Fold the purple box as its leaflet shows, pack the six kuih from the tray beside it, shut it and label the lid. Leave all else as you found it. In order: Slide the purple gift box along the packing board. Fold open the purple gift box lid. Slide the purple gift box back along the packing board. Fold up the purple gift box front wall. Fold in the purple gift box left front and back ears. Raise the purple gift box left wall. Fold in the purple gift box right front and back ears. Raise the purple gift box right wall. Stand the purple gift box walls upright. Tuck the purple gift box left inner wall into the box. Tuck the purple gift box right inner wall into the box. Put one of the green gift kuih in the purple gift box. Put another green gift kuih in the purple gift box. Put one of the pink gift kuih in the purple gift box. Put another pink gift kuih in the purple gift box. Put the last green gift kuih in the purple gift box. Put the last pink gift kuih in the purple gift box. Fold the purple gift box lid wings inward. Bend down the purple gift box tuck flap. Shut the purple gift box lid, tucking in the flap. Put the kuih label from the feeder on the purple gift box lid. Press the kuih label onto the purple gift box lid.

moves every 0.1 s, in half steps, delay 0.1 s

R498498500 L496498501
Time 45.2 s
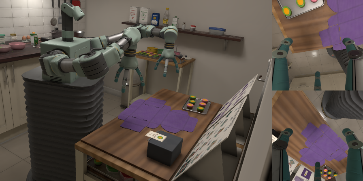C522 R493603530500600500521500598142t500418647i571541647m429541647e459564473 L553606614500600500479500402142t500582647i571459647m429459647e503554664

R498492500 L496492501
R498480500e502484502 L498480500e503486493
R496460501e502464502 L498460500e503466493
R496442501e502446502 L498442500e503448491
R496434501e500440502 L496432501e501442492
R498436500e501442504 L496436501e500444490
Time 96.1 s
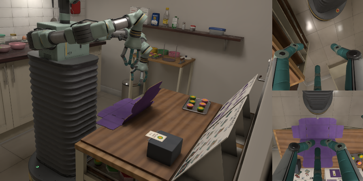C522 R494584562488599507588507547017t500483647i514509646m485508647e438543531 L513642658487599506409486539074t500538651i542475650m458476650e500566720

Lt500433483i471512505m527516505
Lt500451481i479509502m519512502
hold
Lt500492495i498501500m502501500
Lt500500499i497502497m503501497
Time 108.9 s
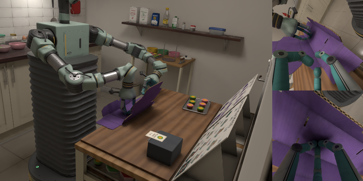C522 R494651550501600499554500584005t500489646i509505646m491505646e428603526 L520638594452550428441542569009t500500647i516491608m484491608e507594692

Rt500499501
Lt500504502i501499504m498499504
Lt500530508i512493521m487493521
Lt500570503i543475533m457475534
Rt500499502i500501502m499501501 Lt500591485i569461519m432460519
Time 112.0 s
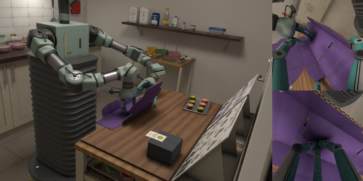C522 R494651550501600500554500584005t500490646i509505646m491506647e428603527 L515641586452550428441543569142t500595638i561465647m416451637e506601687

L502502501499500498500i491505499
Rt500496502 L501504502i491505500
Ri502504502 Li489506500
L498502501499500498500i489506500
L499500496499500496500t500497502i495503500m501500501
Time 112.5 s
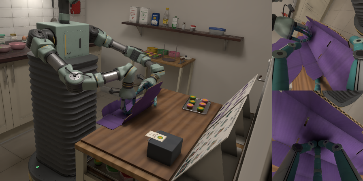C522 R494651550501600500554500584005t500490646i509505646m490506647e428603527 L515642587453550428441544568142t500595639i546473647m414451636e505601688

L496500495t500483508i488507499m515509509
L496500495499500496500t500491506i498501500m503501502
L496500495t500487505i498501500m507504506
Rt500495502i503505502 L493498492501500496500t500496502m507504506
L489496484503500495500t500497501m509505506
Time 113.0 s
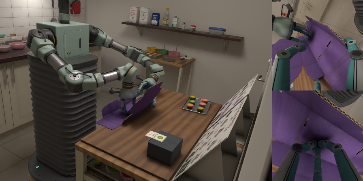C522 R494651550501600500554500584005t500490646i509505646m490505647e428603527 L515643586454551427443546568130t500583645i539477646m421454641e505601688

L484492475504500493500t500492502i492505499m507504503
L483490470506498492500t500477505i477514494m520511506
Ri503505503 L480488468507500494500t500464504i465520485m535520506
L480488466509500495500t500466501i470518484m537521504
L477488465509500495500t500474498i477513488m537520500
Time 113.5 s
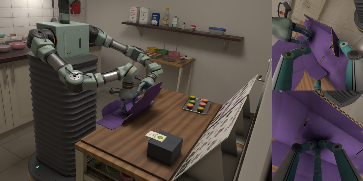C522 R494651550501600499554500584005t500489646i509505646m490505646e428603527 L513642582457555429444546569085t500562651i518490641m440466649e506600686

L477490465509500495500t500482493i498501501m527514496
Ri503506503 L479494471507500496500t500476489i509495508m529515486
Rm499503502 L486496479505500496500t500484492i516491510m521510486
Rt500495503 L492498488t500499499i518490508m504501495
Lt500512504i517490506m488492504
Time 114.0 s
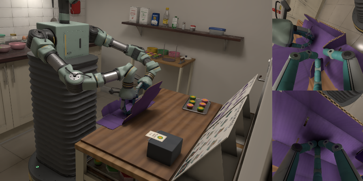C522 R494651550501600500554500584005t500489646i509505646m490505646e428603527 L509640576459561432446544572016t500522641i509495638m487493640e508597681

L504500505t500514505i514491504m482490507
L515502523t500512503i511493503m485491505
L526504540t500508502i509495502m487493504
L537506556t500506501i507496501m488494503
L531504549t500504501i505497501m493496502
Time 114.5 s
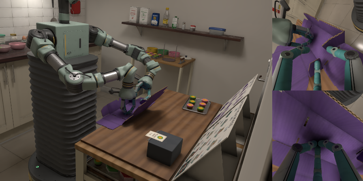C522 R494651550501600500554500584005t500490646i509505646m491505647e428603527 L511641580459561432446544572056t500538646i531482646m470483645e507596685

L520502534i504498501m496498501
Ri504506503 Lt500502500m497498500
Lt500502500i503499500m498499500
Rt500494503 Li502499500m498499500
hold
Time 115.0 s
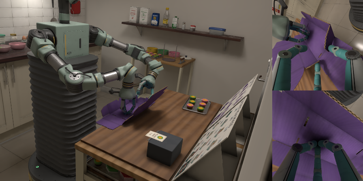C522 R494651550501600500554500584005t500490646i509505646m491505647e428603526 L515641586459561432446544572067t500542646i535480646m464479646e507596688

L499498517496500495500t500484498i481511497m506504499
Ri504507503 L501496554489504484500t500498500i498501500m502501500
L501498589479506471500t500496500i496502500m509505500
L499502604469510457500t500497501i499500501m504502501e457508621
L494512600460512449500t500496500m504502500e444516621
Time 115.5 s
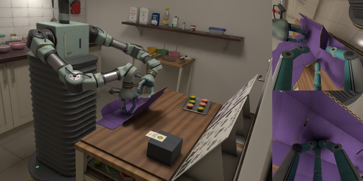C522 R494651550501600500554500584005t500490646i509505646m491506647e428603527 L515641593463561430451551570056t500537646i530483646m468481646e505597696

Rt500493503 L489526591459514445500t500496500m504502500
L485540584459514445500t500492497i489506496m512507496
L483548582458514443500t500498500i499501500m502501500
L485548569463512453500t500495499i493504498m507504498
L490532543476508469500t500502502i505498502m496498502
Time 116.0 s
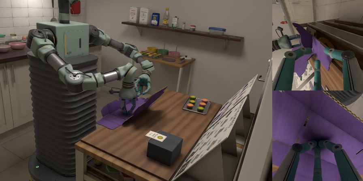C522 R494651551501600500554500584005t500489647i509506647m491505647e428603527 L514647613477548416484584552037t500528645i522487645m478487645e491602721

Ri504505503m498503501 Lt500502501i504498501
hold
hold
hold
R499498498500500500500
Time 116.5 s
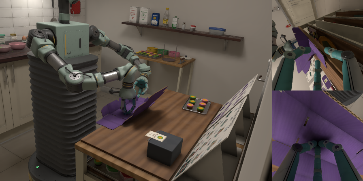C522 R494651550501600500554500584006t500489647i509506647m490506647e428603527 L513651618480542411497590543044t500530647i526485646m474485647e485606725

hold
Ri505504503
R496502501m501499500
Rt500498500i502502501m501498499
Rt500499500i502501501
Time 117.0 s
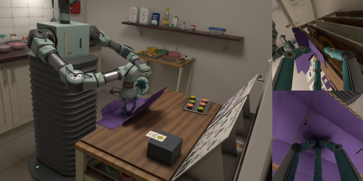C522 R495651550501600500554500584011t500485648i511508648m490507647e429602526 L513651618480542412497590544044t500530647i526485646m474485647e485605725

R492512502 L495516512496502493500
R488524503501502502500t500501500i502500501 L490546528486504481500
R487530504t500502500i501500501 L485568525486504479500
Rt500502500i502499501 L485568500489502484500
Rt500502500 L490544474496502493500
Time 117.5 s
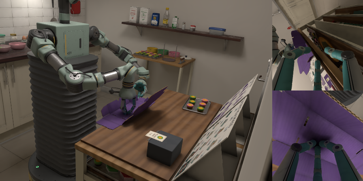C522 R494651551501600499554500584008t500487647i508508647m490506647e428602526 L511660622482538409507593537044t500530647i526485646m474485647e479613726

Rt500501500i504498501 L493518461
Rt500501500i504497501 L497484470500508494500
R492528502t500501500i504496501 L501454483499516490500
Rt500501500 L506438492498526486500
Ri505496501 L508440491498536486500
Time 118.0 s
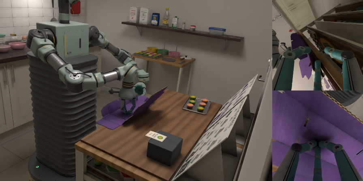C522 R494651550501600499554500584006t500488646i509507646m490506646e428602526 L510658616478537410513593535044t500530647i526485646m474486647e481615722

Ri505496502 L510446485498540486500
L512448476500544487500m499499500
Rt500501501m500499501 L515448466503540491500m499498500e559476432
L517448458509534495500
Rt500502501i504500502 L521454450510522499500
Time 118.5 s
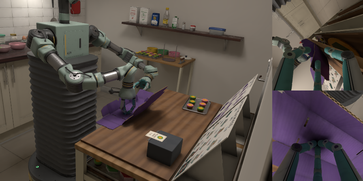C522 R494651550501600499555501584006t500488647i510503646m491506647e428602526 L513646612455541421532590528044t500530647i526485646m474486646e493610710

L522460441513508502500
Ri504501502 L523468437514498504500
Ri504501502 L523472435514494506500m499498500
Rt500501500m500498500 L517476437516494506500
Ri504502502 L513478438516494504500m498498501
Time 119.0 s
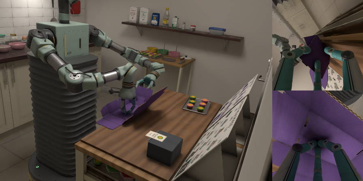C522 R494651550501600499555501584005t500489647i510504647m491506647e428602526 L517640600452546426530588536043t500530647i526485646m475485646e500606699

L499476440518494499500
L484476440519496492500
Ri504503502 L471480444514498492500
L469488451m498498501
Ri504504502m499498500 L471498457
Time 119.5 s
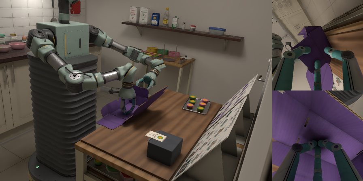C522 R494651550501600499555501584005t500489647i510504646m491505646e428602526 L515635587455557431531582547044t500530647i526485646m474485647e505602688

L474504460497500503500m498498501
L474508462495500504500
L475508464493500504500
Ri504504503 L477506465495500504500
Rm498499501 L481504470i500499501
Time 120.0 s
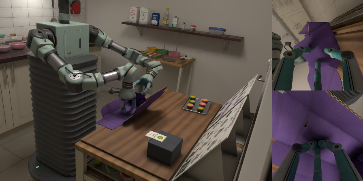C522 R494651550500600499554501584004t500490646i510504646m491505646e428602526 L510636579455553429529584545044t500530647i526486646m473485647e504605684

L486502479m498497501
Ri504505503m498500501
Li501499500m499499500
Lt500498500
Rt500500501 Li501498500m501501499
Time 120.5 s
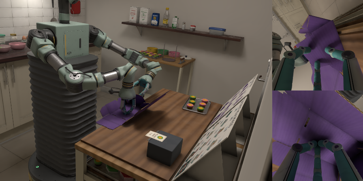C522 R494651550500600499554501584004t500490646i510504646m491505646e428602526 L508636578455554429529584545047t500532647i526485646m472483647e504606682

Ri504506503m497500501
Lt500497500m502502499
Rm497501501 Lm501501500
Rt500499501
Ri504507504 Lt500497500
